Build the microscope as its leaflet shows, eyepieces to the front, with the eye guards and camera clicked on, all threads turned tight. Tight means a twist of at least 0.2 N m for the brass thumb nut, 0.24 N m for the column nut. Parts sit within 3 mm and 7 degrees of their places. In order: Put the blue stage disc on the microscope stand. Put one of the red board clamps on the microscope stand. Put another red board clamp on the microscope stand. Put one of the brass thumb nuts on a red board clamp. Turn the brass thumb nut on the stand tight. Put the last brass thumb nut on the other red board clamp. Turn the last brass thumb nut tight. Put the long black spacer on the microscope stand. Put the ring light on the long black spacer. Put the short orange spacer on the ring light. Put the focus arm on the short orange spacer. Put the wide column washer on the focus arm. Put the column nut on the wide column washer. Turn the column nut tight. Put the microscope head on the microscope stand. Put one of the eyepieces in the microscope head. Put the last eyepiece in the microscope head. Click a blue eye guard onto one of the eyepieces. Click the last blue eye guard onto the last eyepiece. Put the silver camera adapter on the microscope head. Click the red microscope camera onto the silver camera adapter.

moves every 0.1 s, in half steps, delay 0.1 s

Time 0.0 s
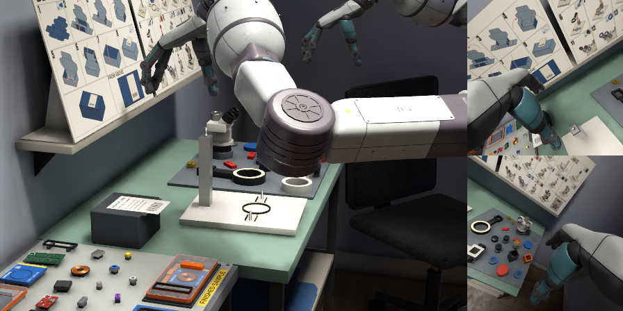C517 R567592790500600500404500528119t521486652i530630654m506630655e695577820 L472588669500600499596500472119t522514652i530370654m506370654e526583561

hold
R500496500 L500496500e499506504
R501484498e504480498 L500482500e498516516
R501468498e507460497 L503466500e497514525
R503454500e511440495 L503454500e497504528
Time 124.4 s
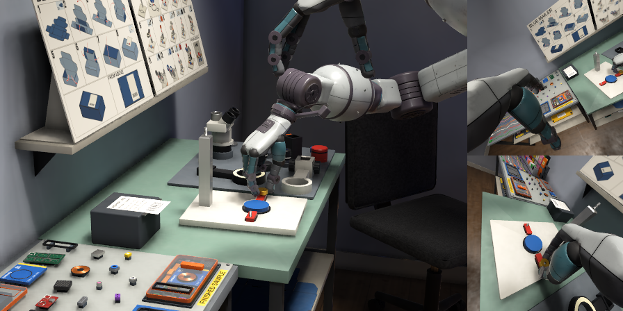C517 R517651685501600500413501450008t521539653i524579654m509556579e620615776 L538557567500600500598500478119t522514652i530370654m506370654e631552484

R501500498500552500500
R501500498500554500500
R500500500502556501500
R500500500503558500500
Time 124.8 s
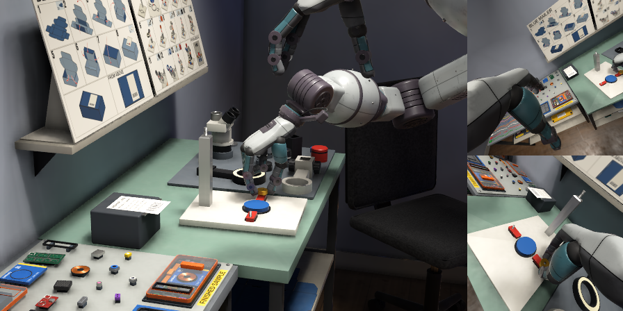C517 R517651684501600499401500485008t521539653i524579654m509556579e620620772 L538557567500600500598500478119t522514652i530370654m506370654e631552484

R498500499503560500500
R500500497503562500500
R501500498503564500500
R500500500501564498500
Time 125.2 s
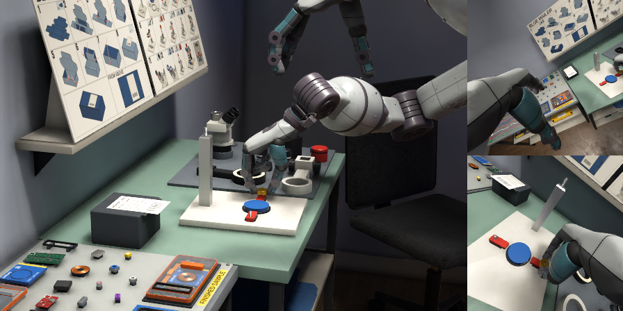C517 R517651684500600499404501527008t521539653i524579654m509556579e617626763 L538557567500600500598500478119t522514652i530370654m506370654e631552484

R498498499501558498500
R501500498503536500500
R501500498
hold
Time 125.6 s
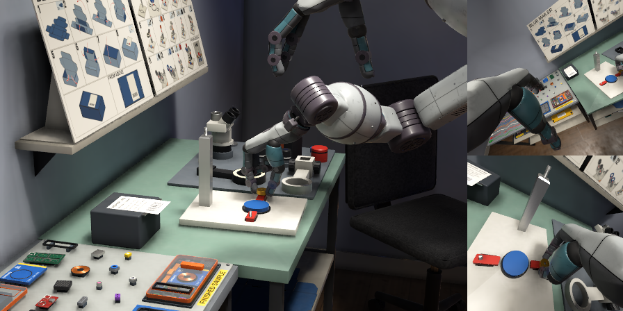C517 R517651684500600499418501557008t521539653i524579654m509556579e613630752 L537557567500600500598500478119t522514652i530370654m506370654e631552484

hold
R500500500500500500500t502506499i501494499
Rt500501500i500499500
Rt500499500i500501500
hold
Rt500499500i500501500
hold
Rt500496500i499504500
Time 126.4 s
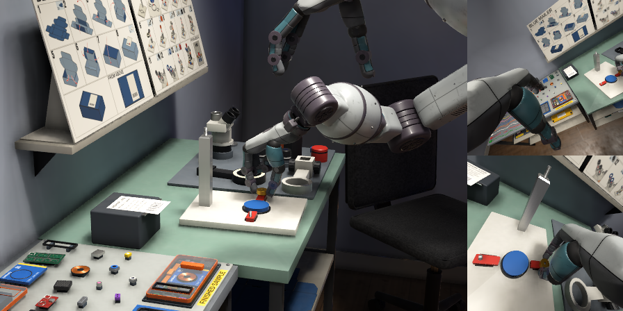C517 R517651684500600499418500557011t521537653i523581655m509556579e613630751 L538557567500600500598500478119t522514652i530370654m506370654e631552484

Rt501492500i499507500m500499505
Rt501489500i499510500m500500507
Rt501488500i499511500m500500507
Rt500491500i499507500m499500507
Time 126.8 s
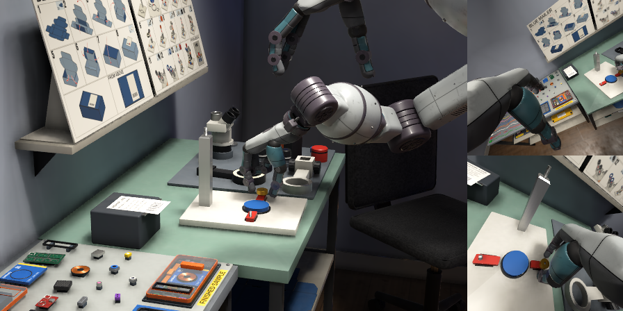C517 R517651684500600499418500557025t522527653i522590655m509555585e613630751 L538557567500600500598500478119t522514652i530370654m506370654e631552484

Rm499499506
Rm500499505
Rm500500502
Rm500500501
Rm500500501
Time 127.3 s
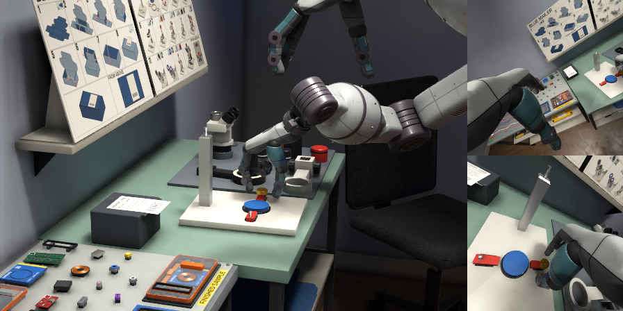C517 R517651684500600499418500557034t521520653i522595655m508554593e613630751 L538557567500600500598500478119t522514652i530370654m506370654e631552484

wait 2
R500500500500494500500
R500500500500474500500
R500500503500454500500
R500500503500442500500
R500500503497440500500
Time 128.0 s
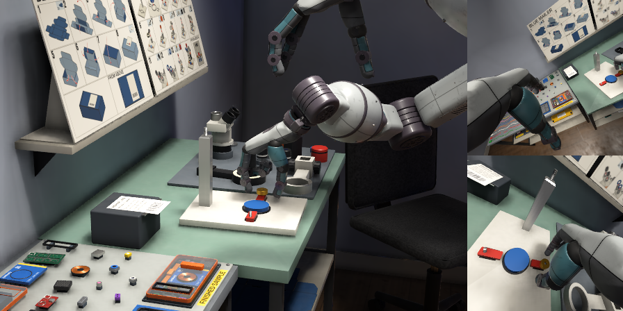C517 R517651684500600500410500543034t521520653i522595655m509554593e615629756 L537557567500600500598500478119t522514652i530370654m506370654e631552484

R499498502497438500500
R499498502497438500500
R499498502497440500500
R500500500497444500500
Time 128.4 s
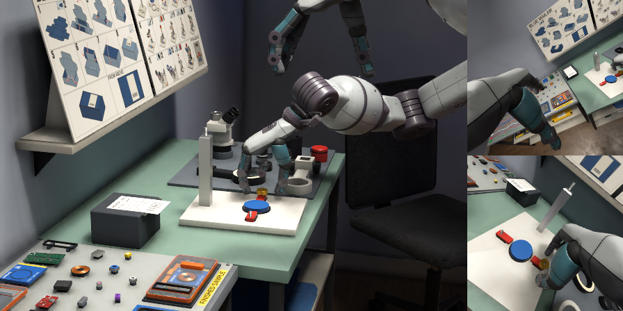C517 R517651684501600500400501502034t521520653i522595655m509554593e619625766 L538557567500600500598500478119t522514652i530370654m506370654e632552484

R499500502497446500500
R500500500498448499500
R499500502498450499500
R498500499498452499500
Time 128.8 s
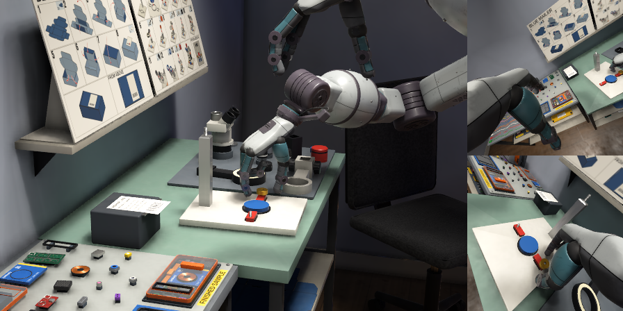C517 R517651684501600500407501464034t521520653i522595655m509554593e621621772 L538557567500600500598500478119t522514652i530370654m506370654e632552484

R500500500497452500500
R500500500497454500500
R500500503500454500500
R499498502500452500500
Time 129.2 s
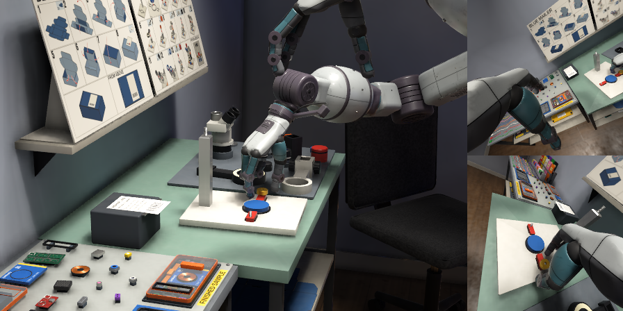C517 R517651684501600500424500435034t521520653i522595655m509554593e620617775 L538557567500600500598500478119t522514652i530370654m506370654e631552484

R500500500498450499500
R500500500498450499500
R499500502500448500500
R499500502501442498500
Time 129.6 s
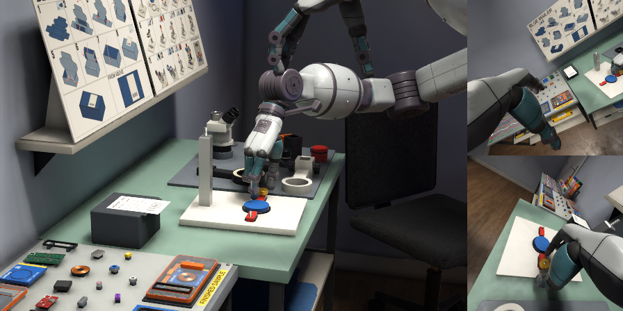C517 R517651684501600500446500416034t521520653i522595655m509554593e616614774 L538557567500600500598500478119t522514652i530370654m506370654e631552484

R498500499501438498500
R498500499501434498500
R500502497501434498500
R498500499500434500500
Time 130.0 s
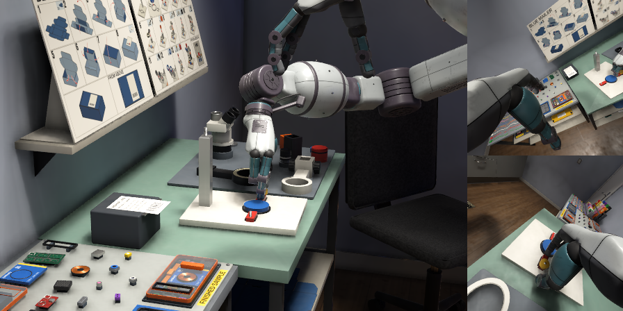C517 R517651684501600500491500400034t521520653i522595655m509554593e609611768 L538557567500600500598500478119t522514652i530370654m506370654e631552484

R500500500501434498500
R499498502501434498500
R500500500501434498500
R500500500503434500500
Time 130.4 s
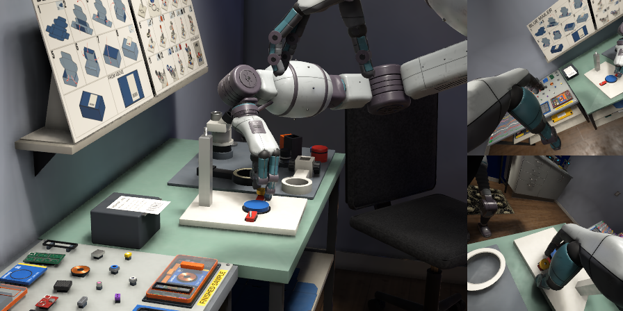C517 R517651684500600500537500407034t521520653i522595655m509554593e599607758 L538557567500600500598500478119t522514652i530370654m506370654e631552484

R500500500503434500500
R498498499503436500500
R498500499503450500500
R500500500504472501500
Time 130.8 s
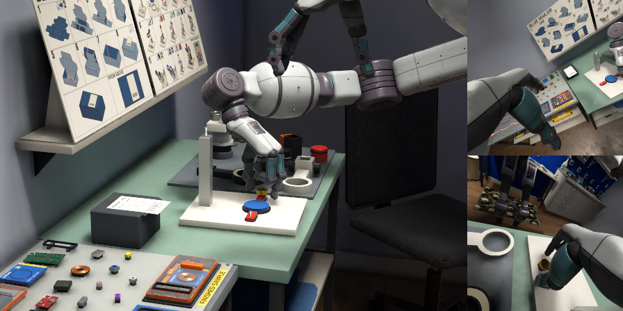C517 R517651684500600499574499433034t521520653i522595655m509554593e591602748 L538557567500600500598499478119t522514652i530370654m506370654e631552484

hold
hold
R499500502
R499500502
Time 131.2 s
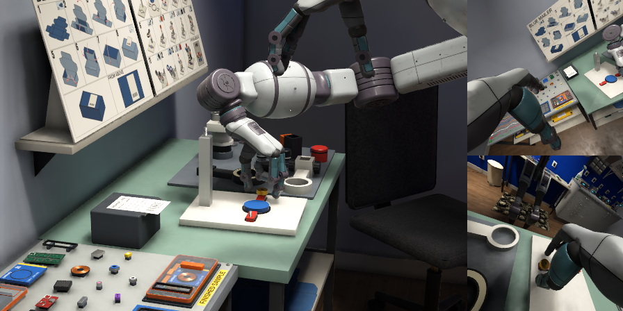C517 R517651684500600501582501443034t521520653i522595655m509554593e589600745 L538557567500600500598500478119t522514652i530370654m506370654e631552484

hold
hold
hold
Rt500502500i500498500
Rt500505500i500495500
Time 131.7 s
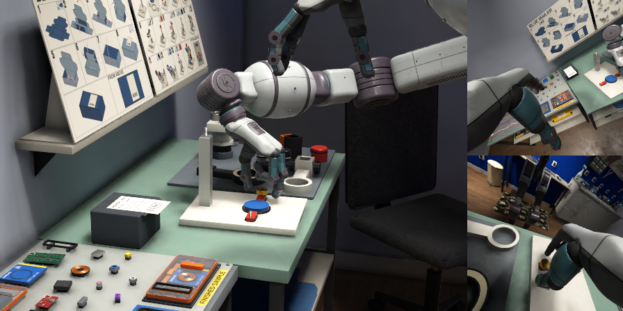C517 R517651685500600501582501443034t521520653i522595655m509554593e589600745 L538557567500600500598500478119t522514652i530370654m506370654e631552484

Ri500495500
Rt500504500i501494500
Rt500504500i501494500
Ri501494500
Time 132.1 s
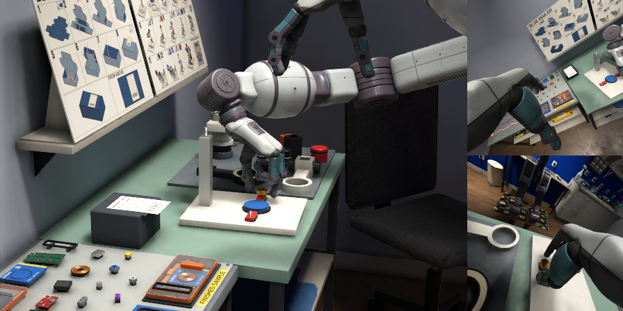C517 R517651685500600501582501443026t521525653i522589655m509554593e589600745 L538557567500600500598500478119t522514652i530370654m506370654e631552484

Rt500504500i500494500
Rt500504500i500495500
Rt500504500i501494500
Rt500504500i501494500
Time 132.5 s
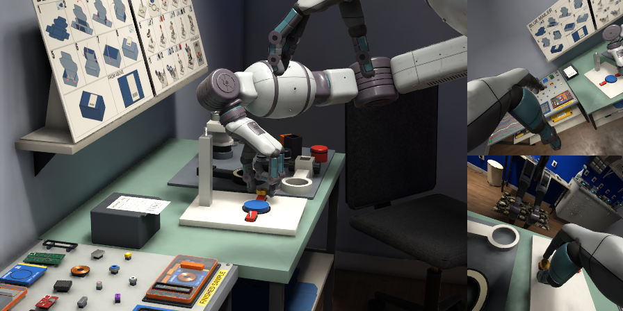C517 R517651685500600501582501443018t522530653i523582655m509554593e589600745 L538557567500600500598500478119t522514652i530370654m506370654e631552484

Rt500504500i500499500
Rt500504500
Rt500504500
Rt500504500
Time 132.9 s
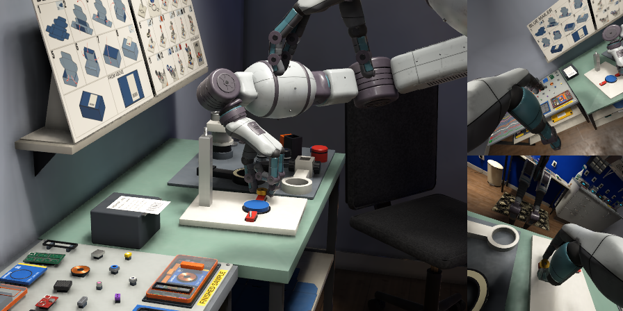C517 R517651684500600501582501443013t522534653i523580655m509554593e589600745 L538557567500600500598500478119t522514652i530370654m506370654e631552484

Rt500505500
Rt499504500
Rt499501499i500496499
Rt500505498i501492498m500500498
Rt501509497i502489497m500499496
Rt501510498i502488497
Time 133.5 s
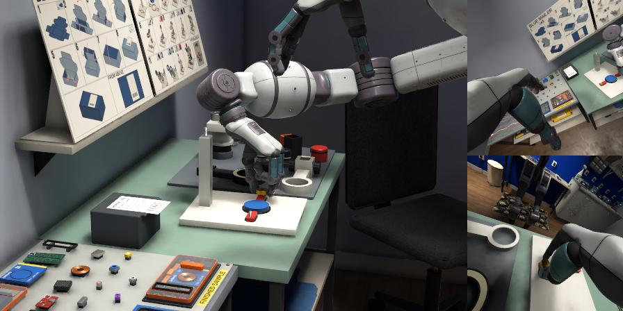C517 R517651685500600501582501443008t522538653i523579655m509555592e589600745 L538557567500600500598500478119t522514652i530370654m506370654e631552484

R500500500m500500496
Rm500500496
Rm500500496
Rm500500496
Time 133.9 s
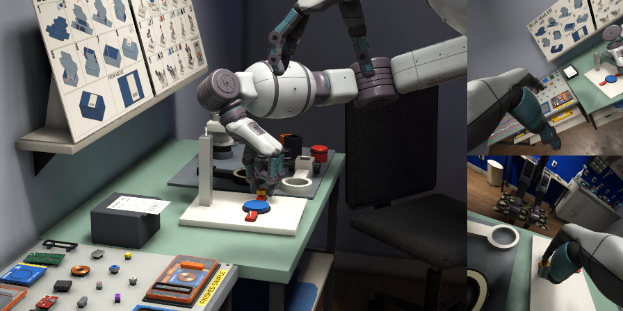C517 R517651685500600501582501443007t522538653i524579655m509554587e589600745 L538557567500600500598500478119t522514652i530370654m506370654e631552484

hold
Rm500500496
hold
Rm500500497
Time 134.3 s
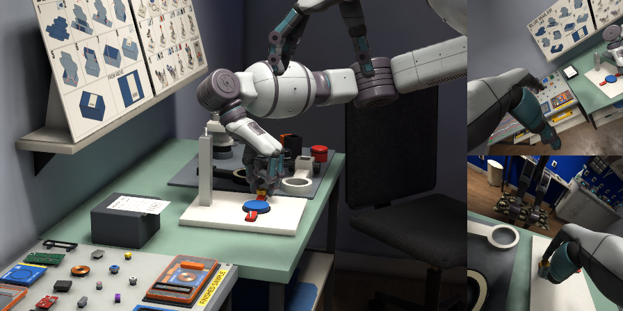C517 R517651685500600501582501443008t522538653i524579655m509554582e589600745 L538557567500600500598500478119t522514652i530370654m506370654e631552484

Rm500501498
hold
hold
R500500500500516500500
R500500500500546500500
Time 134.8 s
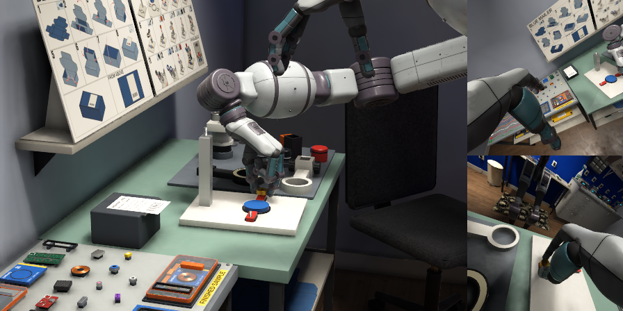C517 R517651684500600501582501442008t522538653i524579655m509555579e589600745 L538557567500600500598500478119t522514652i530370654m506370654e631552484

R502502501498570499500
R502500501498578499500
R500500500497578500500
R500500500499574502500
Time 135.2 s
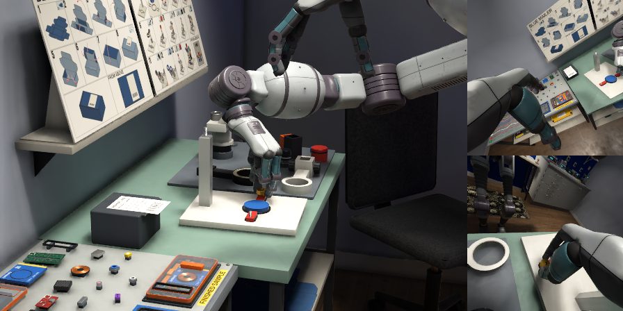C517 R517651685501600501552501415008t521538653i524579655m509555579e596606753 L538557567500600500598500478119t522514652i530370654m506370654e632552484

R500500500499574502500
R500502500499574502500
R499502502499576502500
R502502501499578502500
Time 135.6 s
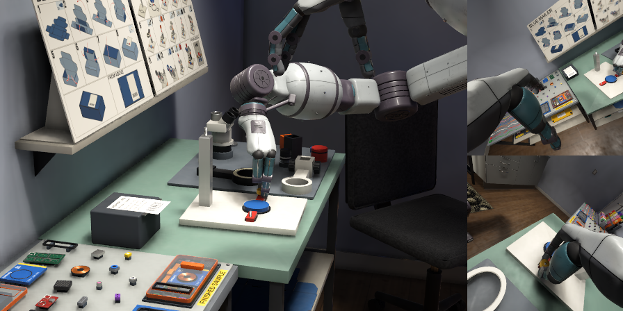C517 R517651684502600501496501400008t521538653i524578655m509555579e606613763 L538557567500600500598500478119t522514652i530370654m506370654e632552484

R502502501499574502500
R500502503499566502500
R499502502499558502500
R500502500500556503500
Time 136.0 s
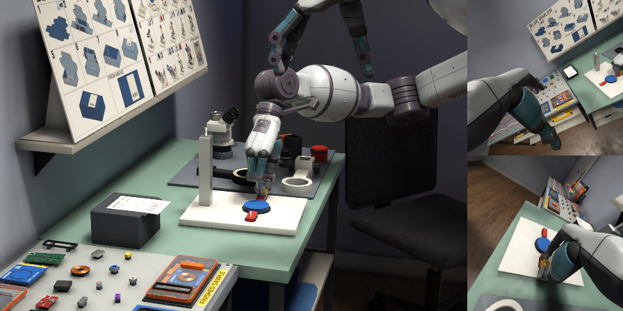C517 R517651684502600500449501414007t521539653i524578655m509555579e616618770 L538557567500600500598500478119t522514652i530370654m506370654e632552484

R500500500500556503500
R500500500502554501500t503506498i500494498m500501499
R499500502500552500500t503507498i500493498
R500500500502550501500t503508498i501491498
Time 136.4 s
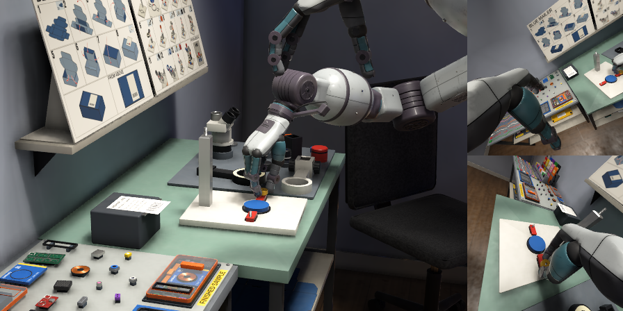C517 R517651684501600499421501439008t522539653i524579655m509556579e621621772 L538557567500600500598500478119t522514652i530370654m506370654e631552484

R500500497502550501500t501504499i500494499
R500500497502550501500t501506498i501493498
R500500500500552500500t500502500i500495499m500500501
R501500498502554501500m500499502
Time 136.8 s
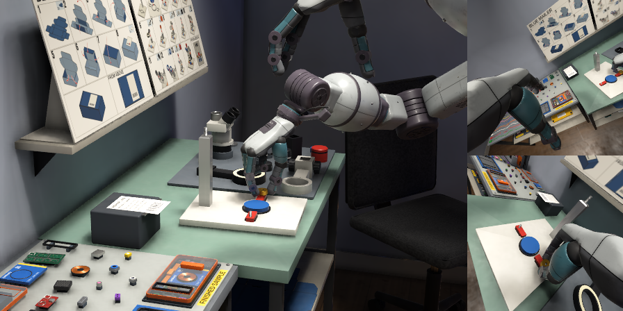C517 R517651684501600499404500470008t522539653i523579655m509556579e622626768 L537557567500600500598500478119t522514652i530370654m506370654e631552484

R500500497503556500500t500503500m500499503
R500500497503556500500t501505499i501493498
R500500500501558498500t501505498i501492498m500501500
R498500499502562501500t501506498i501491498m500501498
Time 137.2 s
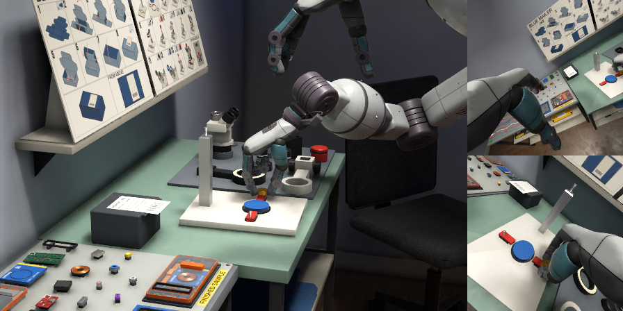C517 R517651683500600498400501509007t522539653i523579655m509555581e621632760 L537557567500600500598500478119t522514652i530370654m506370654e631552484

R498500499503566500500t500507498i501490497
R500500497503568500500t500508498
R501500498503550500500m500500499
R501500498503524500500
